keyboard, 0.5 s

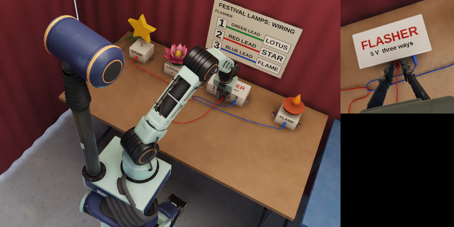R 346 1228 1104, 14 96 25, 87 0 -49, 27. Base. Camera 1273, 5 78 62, 100 -7 0

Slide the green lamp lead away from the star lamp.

> a24 r28 s13 q2
